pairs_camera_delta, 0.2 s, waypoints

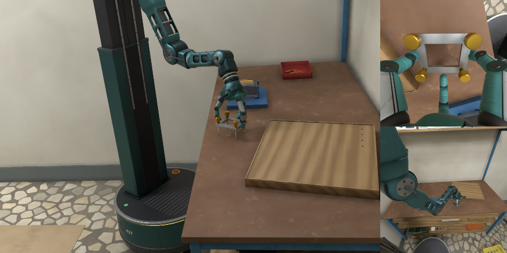R 178 -29 1719, 10 90 42, -38 -35 86, 81, tips 0 -61 152, 53 30 152, -21 12 148. Base. Camera 774, -10 -90 -42

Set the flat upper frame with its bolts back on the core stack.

position x=+17 y=-58 z=+50 rotation rx=-0.8 ry=-5.2 rz=-2.5 grip=-18 thumb thumb_x=+0 thumb_y=+29 thumb_z=-3 index index_x=-36 index_y=-22 index_z=-8 middle middle_x=+4 middle_y=-2 middle_z=-2 | base forward=+0 left=+0 turn_left=+0.0
